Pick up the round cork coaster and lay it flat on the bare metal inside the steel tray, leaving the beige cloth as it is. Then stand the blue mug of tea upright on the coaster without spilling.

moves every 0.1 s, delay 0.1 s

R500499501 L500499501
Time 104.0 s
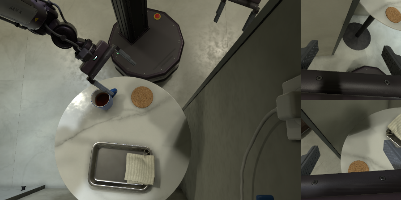C579 R471687302570556456439515422110e415577315 L568711361470566431405478521110e574664482

R501503501500501501500
R502510502501502501500
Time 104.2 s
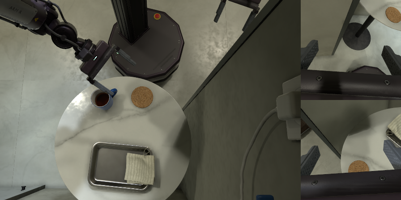C579 R471687302570556456439515422110e415577315 L569711361470566431405478521110e574664482

R505520502502503503500
R506530502504506505500
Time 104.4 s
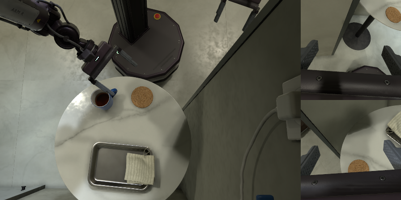C579 R472690302569557455437515423110e414579315 L569711361470566431405478521110e574664481

R508538502505508507500
R509544502506510509500
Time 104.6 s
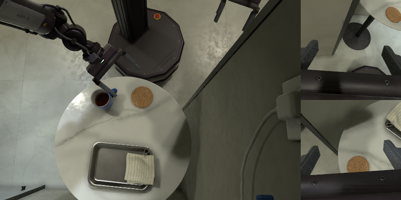C579 R474698302564562454433515427110e411585314 L569711361470566431405478521110e574664481

R509546502507511510500
R509546503507512510500
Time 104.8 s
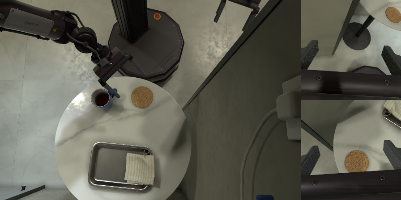C579 R476708302555568452426513434110e407594314 L568711361470566431405478521110e574664481

R508545503507512510500
R507545503508511510500
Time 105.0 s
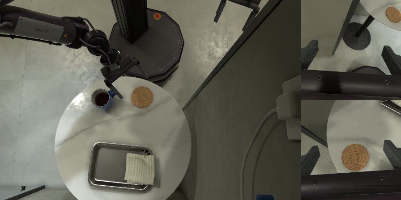C579 R478719302546574451420510441110e405604315 L568711361470566431405478521110e574664481

R507546503508511510500
R507547503507511510500
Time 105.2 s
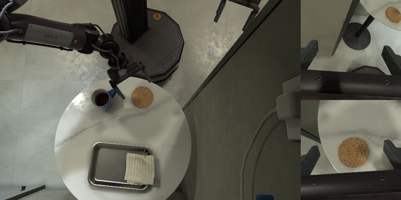C579 R480729303536580452414507449110e403615316 L568711361470566431405478521110e574664481

R505544503506510509500
R504540504506508507500
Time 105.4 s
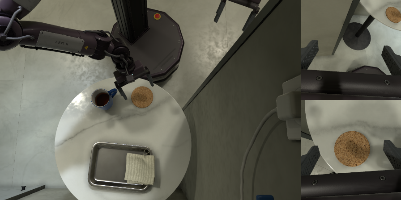C579 R481740303526585454410503456110e404627318 L569711361470566431405478521110e574664481

R503531503504505505500
R501521502
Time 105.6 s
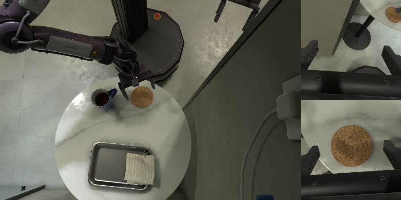C579 R482748303519588456408501462110e406636320 L569711361470566431405478521110e574664481

R500511502
hold
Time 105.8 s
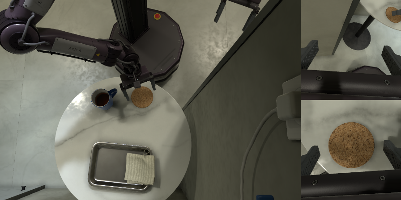C579 R482752304517588456407499462110e408641322 L569711361470566431405478521110e574664482

R499500501
hold
hold
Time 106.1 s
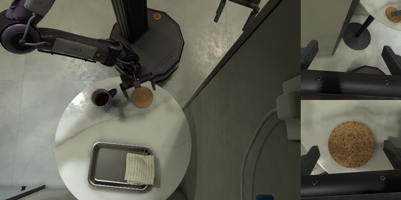C579 R482753304518588456407500462110e408641322 L568711361470566431405478521110e574664482

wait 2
R500498502
hold
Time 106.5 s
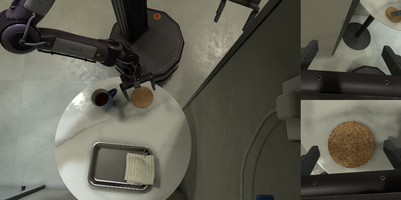C579 R482753304518588456407500462110e408641322 L569711361470566431405478521110e574664482

R499499501
hold
hold
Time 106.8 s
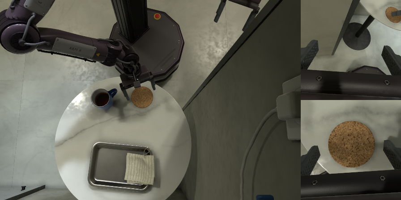C579 R482752304518588456407500462110e408641322 L569711361470566431405478521110e574664482

R501505497
R503511493500501500500
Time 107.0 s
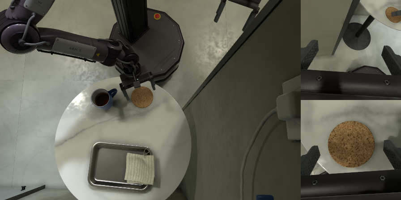C579 R482753304518588456407500462110e408641322 L569711361470566431405478521110e574664482

R503515493
R502517496
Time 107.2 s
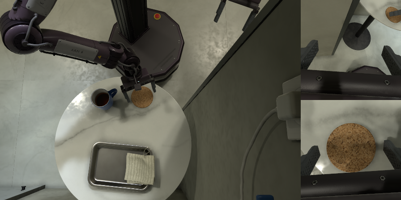C579 R483756302517588456407500463110e409643322 L569711361470566431405478521110e574664482

R501514498
R500509500
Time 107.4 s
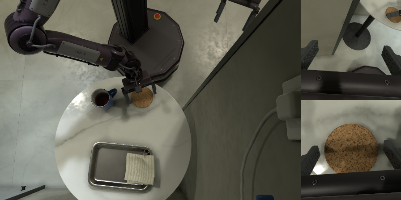C579 R483760301517588456407500463110e410646323 L569711361470566431405478521110e574664482

R500505501
hold
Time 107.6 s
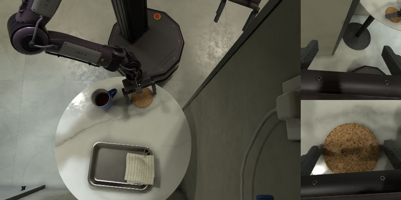C579 R483762301517588456407500463110e411648324 L569711361470566431405478521110e574664482

hold
R500499500500500500478
hold
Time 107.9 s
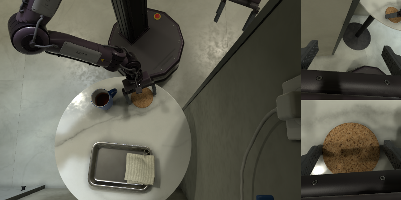C579 R483762301517588456407500463110e411648324 L569711361470566431405478521110e574664482

hold
hold
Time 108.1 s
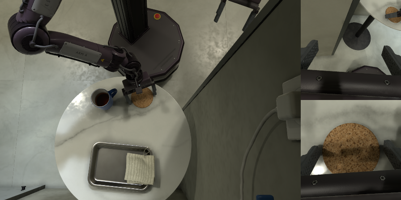C579 R483762300517588456407500463110e411648324 L569711361470566431405478521110e574664482

hold
hold
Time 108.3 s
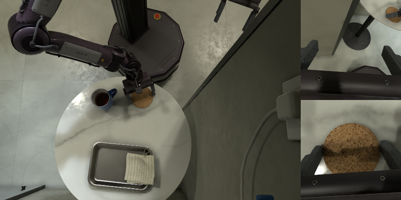C579 R483762300517588456407500463099e411648324 L569711361470566431405478521110e574664482

R499498501
R499493501
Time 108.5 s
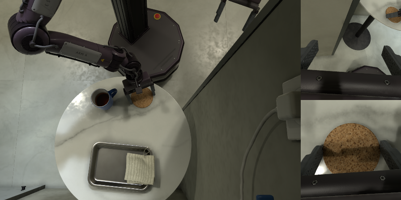C579 R483762300517588456407500463098e411648324 L569711361470566431405478521110e574664482

R499486499
R496477493500499500500
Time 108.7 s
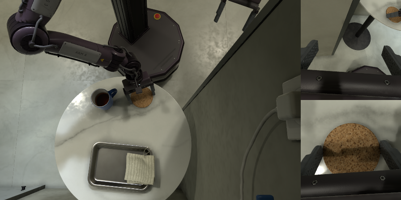C579 R483761301517588456407500463098e411647324 L569711361470566431405478521110e574664482

R493470486500498500500
R488469474500497500500
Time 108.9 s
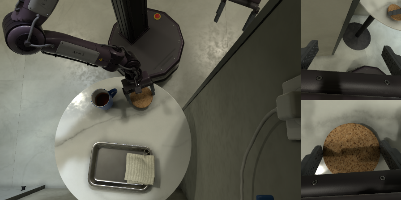C579 R483756299517588456407500462098e409643322 L569711361470566431405478521110e574664482

R484474465500496500500
R481481459500496500500
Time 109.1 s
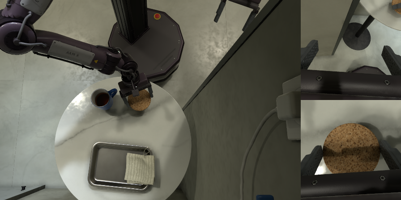C579 R480749294518588457408500460098e407636319 L569711361470566431405478521110e574664482

R479487455500496500500
R479492454500495500500
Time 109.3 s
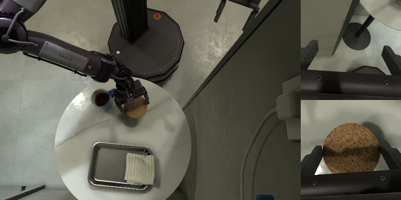C579 R476745285520588457409500457098e406629317 L569711361470566431405478521110e574664482

R479496455500495500500
R479499455500495500500
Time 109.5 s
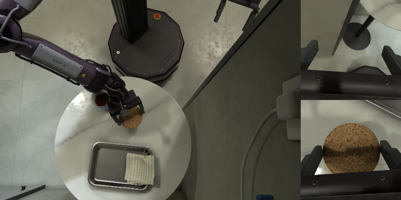C579 R472743274521588458411500454098e406625316 L569711361470566431405478521110e574664482

R480501455500496500500
R479504455500496500500
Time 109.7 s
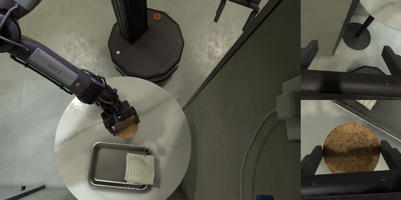C579 R467743264523588459413500451098e406624316 L568711361470566431405478521110e574664482

R479505455499495500500
R480507456499496500500
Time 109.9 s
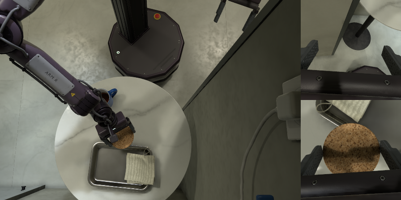C579 R463744253524588460415500448098e407627315 L568711361470566431405478521110e574664482

R480509456500497500500
R481511460500497500500
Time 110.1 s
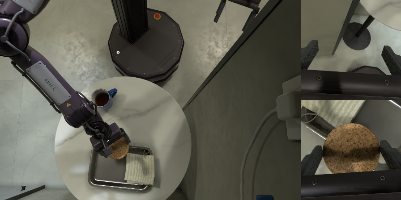C579 R458746243526588461416500445098e409631315 L568711361470566431405478521110e574664482

R484512467499497500500
R489511478
